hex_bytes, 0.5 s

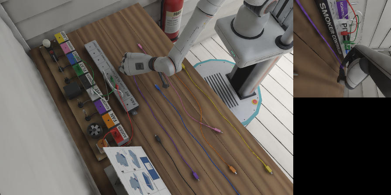R -96 1083 764, -29 66 70, -95 -11 -29, 0, tips 23 50 154, 26 80 156, 9 62 96, -14 59 86, -30 57 78. Base. Camera 1119, 0 89 46, 100 0 0

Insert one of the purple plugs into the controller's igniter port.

6E58FB6ED6B6B9A8A5FFD81688C7B981B7817B28018117B980280F7C27F581A7BD800800800
